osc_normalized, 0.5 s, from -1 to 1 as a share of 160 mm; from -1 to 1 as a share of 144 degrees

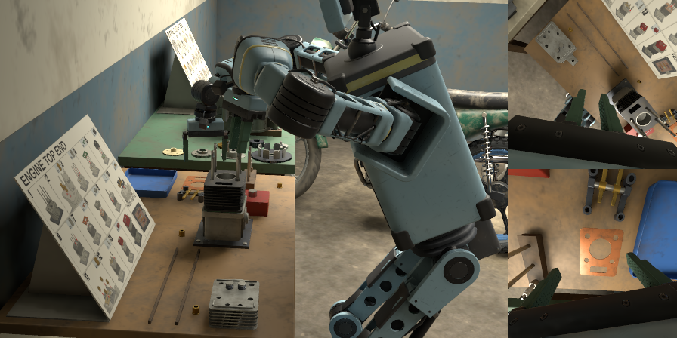R 539 -363 96, 0 -1 -100, 96 28 -1, 110. L 395 228 316, 12 7 -99, 58 -82 1, 24. Base. Camera 292 1693 760, 4 -95 -32, -100 -6 3

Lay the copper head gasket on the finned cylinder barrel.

[0.100, -0.023, -0.144, 0.001, -0.002, -0.099, -1.00, -0.038, 0.602, -0.007, -0.030, 0.042, 0.012, 0.56, 0.000, 0.000, 0.000]
